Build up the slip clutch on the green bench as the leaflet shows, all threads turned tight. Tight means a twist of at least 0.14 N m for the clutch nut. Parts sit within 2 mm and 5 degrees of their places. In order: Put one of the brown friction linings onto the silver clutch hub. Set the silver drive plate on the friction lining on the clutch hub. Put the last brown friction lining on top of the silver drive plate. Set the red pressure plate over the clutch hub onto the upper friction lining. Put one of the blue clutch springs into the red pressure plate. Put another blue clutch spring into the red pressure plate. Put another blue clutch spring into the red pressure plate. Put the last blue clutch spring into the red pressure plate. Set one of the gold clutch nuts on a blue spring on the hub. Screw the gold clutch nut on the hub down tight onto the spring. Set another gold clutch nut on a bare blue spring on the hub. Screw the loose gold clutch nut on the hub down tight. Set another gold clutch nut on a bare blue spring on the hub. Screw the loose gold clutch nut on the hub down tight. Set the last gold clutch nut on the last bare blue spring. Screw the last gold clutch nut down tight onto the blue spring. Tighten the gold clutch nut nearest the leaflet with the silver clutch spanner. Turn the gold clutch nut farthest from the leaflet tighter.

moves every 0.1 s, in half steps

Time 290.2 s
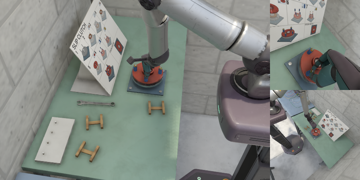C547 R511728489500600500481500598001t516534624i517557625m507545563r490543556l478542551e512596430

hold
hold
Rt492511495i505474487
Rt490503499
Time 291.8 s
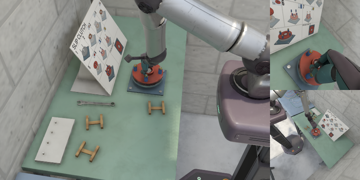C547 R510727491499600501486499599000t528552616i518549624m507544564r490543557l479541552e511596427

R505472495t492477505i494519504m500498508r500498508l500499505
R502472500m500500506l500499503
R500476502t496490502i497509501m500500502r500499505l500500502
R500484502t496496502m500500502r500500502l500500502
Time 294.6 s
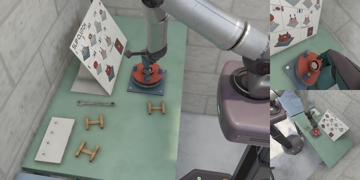C547 R511722490500600500485499599070t515488623i514603625m507544574r490540566l479539559e513591425

hold
hold
R494494481t500512502i500493501
R485490458500502500500t500517500i500488501
R474490438500504500500t500516498
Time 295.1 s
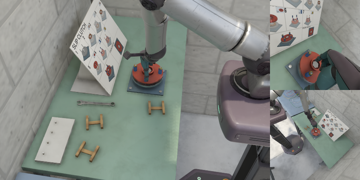C547 R509721486500600500486500599052t515501624i514592627m507544574r490540566l479539559e513591421

R470494429500508500500t500511493
R468498427500508500500t501511486i501494491
R466502428500508500500t501510486i501491486
R459504431500506500500t501511489i501490483
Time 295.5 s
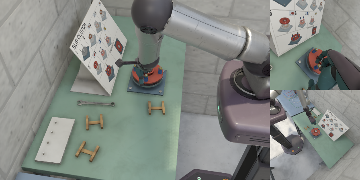C547 R504721476500600500490500599034t516514612i515583619m507544574r490540566l479539559e510594402

R454510436500506500500t501512495i501491489
R445514444500508500500t501508498i501490495
R440518451500508500500i501490499
R434522461500508500500t500500499i501495500
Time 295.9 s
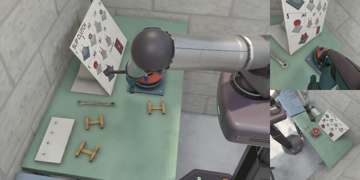C547 R493723464500600500495500600017t517524607i517569608m507544574r490540566l479539559e510606380

R432524468500508500500t500499500i501495500
R429528476500508500500
R429530483500508500500t500503500
R428532491500508500500t501504500
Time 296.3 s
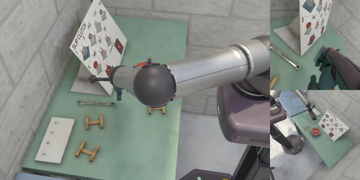C547 R481728460500600500500500600015t517525606i518566608m507544574r490540566l479539559e511621368

R428532499500508500500t500502499i500497499r500500499
R430534509500506500500t500502500i499500500
R432534519498506500500t500501499i500498499
R434536525498506500500t500501500i500501500
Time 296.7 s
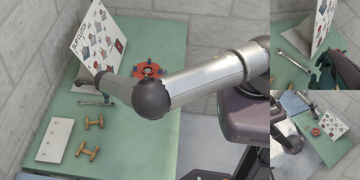C547 R470734461501600500503500600012t517527606i517565608m507544574r490540566l479539559e509633369

R434536526500506502500i500501500
R436542526500506500500
R442546525
R457552519498504500500
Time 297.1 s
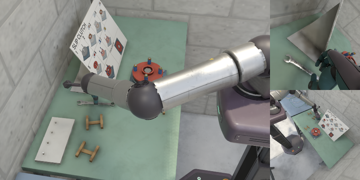C547 R458741465501600500507500600012t517528606i518566608m507544574r490540566l479539559e507644377

R472552512
R487538507
R497520503500500502500
hold
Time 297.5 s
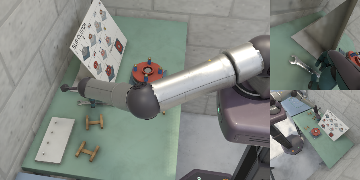C547 R455748467501600500508500600012t517528606i518566608m507544574r490540566l479539559e506651382

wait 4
R502498502
R503496503
hold
hold
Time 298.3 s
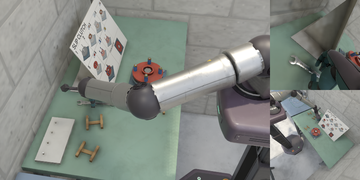C547 R455748467500600500508500600012t517528606i518566608m507544574r490540566l479539559e506651382

hold
R501514504
R500528508
R500538508
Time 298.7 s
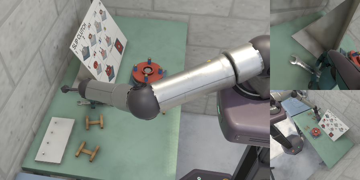C547 R454751467500600500508500600012t517528606i518566608m507544574r490540566l479539559e506652383

R499534506
R500522502
hold
hold
hold
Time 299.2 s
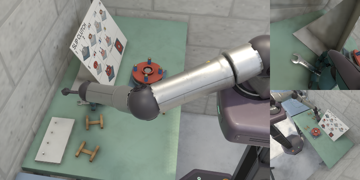C547 R454754468500600500508500600012t517528606i518566607m507544574r490540566l479539559e507656385

Rt500505501i500496501
hold
Rt500504500i500496501
Ri500495500
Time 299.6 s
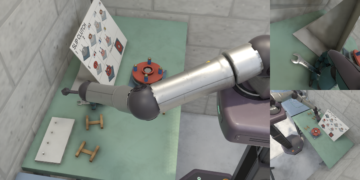C547 R454754468500600500508500600005t517532607i518562608m507544574r490540566l479539559e507656385

R504504501t500502499
Rt500498500i500495500
Rt500497500i500496501
Rt500500499i500499500
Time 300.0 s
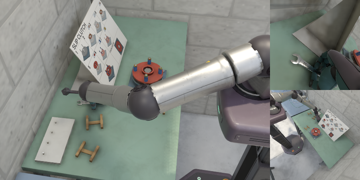C547 R454754468500600500508500600005t517531606i518557607m507544574r490540566l479539559e507656385

Rt501505498i501497498m500500498r500500499l500500499
Rt501509497i501495497m500500497r500500497l500500497
R502502500t500504499i500498499m500500497
Rt500502500m500500497r500500497
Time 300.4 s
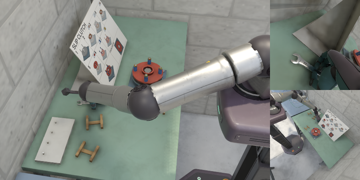C547 R454754468500600500508500600002t517534605i519558607m507544571r490540563l479539557e507656385

Rm500500497r500501498l500501498
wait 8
R502498502
R502496502
R502492502
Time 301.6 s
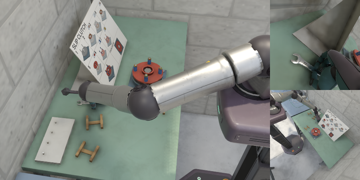C547 R454754468500600500508500600002t517534606i518558607m507544569r490541561l479540555e507655385

R502486502
R502480502t500503499i501495499
R502476502t500504498i501495498
R502472502t500505498i501495498m500500499r499500499
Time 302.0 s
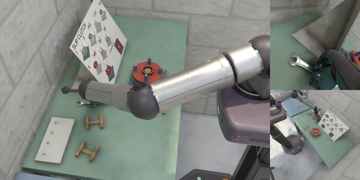C547 R454752468500600500508500600001t517534606i519557607m507544568r490541561l479540555e506653385

R502470502t501507497i501495498r499501498l500500499
R502468500i501495498m500500498
R502470500t501508496i501494498r500501498l500500498
R502478502t501509495m500501498r500501498
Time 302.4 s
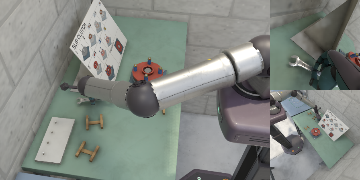C547 R454747468500600500508500600001t517534607i519555607m507544567r490542559l478540554e506649383

R502488502t501510494i501493497m500501498l500501498
hold
Rt501512493i501492496m500500498r500501498
hold
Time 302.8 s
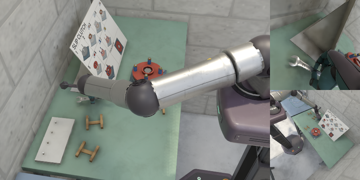C547 R454745468500600500508500600001t517534607i519555607m507545565r490543558l478541552e506648383

hold
R510480498500498500500
R520458496498496498500
R536436494496494499500i501493497m500501499r500500499l501500499
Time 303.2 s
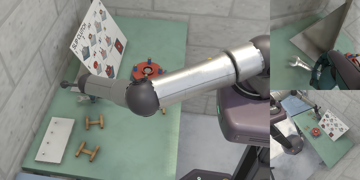C547 R455744468500600500507500600001t517534607i519555607m507545564r490543557l478541552e506646382

R550426495493494497500
R568428502491492496500
R584434509489490494500e500396502
R596444516489488494500
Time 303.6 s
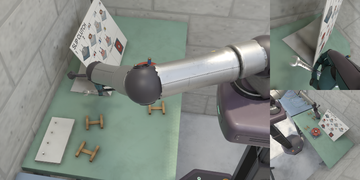C547 R465731467503600495502505600001t517534607i519555607m507546563r490543556l478541551e505629379

R603452523489488494500
R605458524489488494500
R606462526489488494500
R606464526489488494500
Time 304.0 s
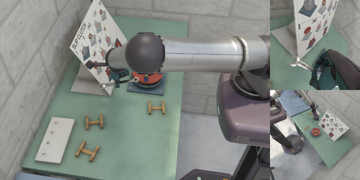C547 R483723470506599488495512599001t517534607i519555607m507546563r490543556l478541551e506610387

R607466530489488494500
R606472535490490494500
R603478543491490496500
R599490552491490496500
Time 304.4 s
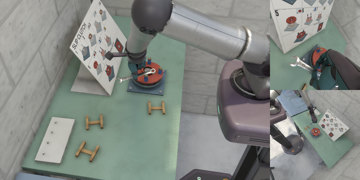C547 R499719475510598484490517598001t517534607i519555607m507546563r490543556l478541551e510593405

R597498561491492496500
R594506564493492497500t502512492i501494498
R590510567493494497500
R585512563493492497500
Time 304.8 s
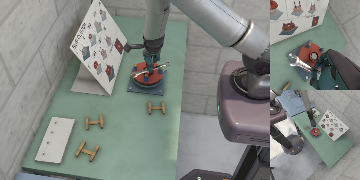C547 R515719485513597480485522596001t517534607i519555607m507546563r490543556l478541551e519585430

R578512559493492497500
R568516551
R556522541496496499500
R539530528
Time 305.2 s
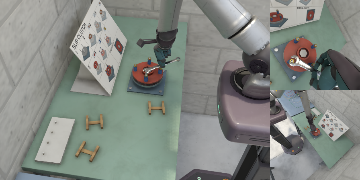C547 R529722496515596477482526595001t517534607i519555607m507546563r490543556l478541551e529584448

R524534515
R511524504
R506512501
hold
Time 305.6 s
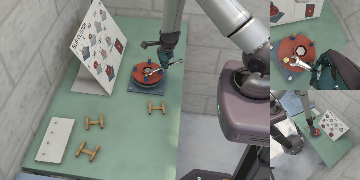C547 R531726498516596476481527594001t517534607i519555607m507546563r490543556l478541551e531587454

hold
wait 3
R502498498
R501498496
hold
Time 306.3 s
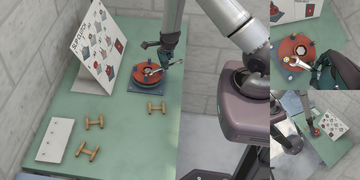C547 R532727497516596476481527595001t517534607i519555607m507546563r490543556l478541551e531587454

hold
Rt502513491i501494498
hold
hold
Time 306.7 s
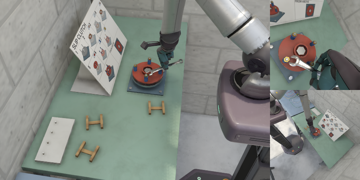C547 R532727497516596476481527595001t517534607i519555607m507546563r490543556l478541551e531587454

R502502498
R502506498
R500506498502500502500
R500504498
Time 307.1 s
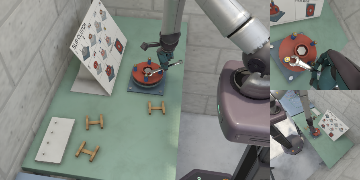C547 R531728497515596476481526595001t517534607i519555607m507546563r490543556l478541551e531587454

R497502497
R497502495500500500500
R495500495
R492500493
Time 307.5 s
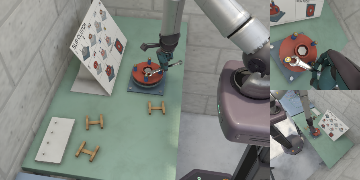C547 R531728497515596477481526595001t517534607i519556607m507546563r490543556l478541551e530588454

R492500491
R490502490
R490502490
R488502490
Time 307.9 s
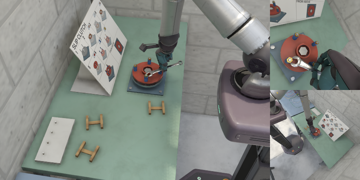C547 R530728496515596477482526595001t517535606i518557608m507546563r490543556l478541551e529588453

R490500492
R492500491t502508497i502491495
Ri501493496
hold
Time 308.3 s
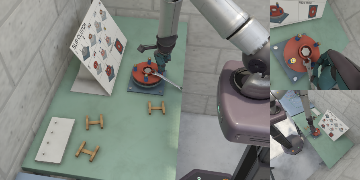C547 R528729495515596477481526595000t518541603i519552606m507545563r490543556l478541551e528589452

Rt500505498i501493496
Rt500506498
hold
Rt500505498i501494497m500500499l500501499
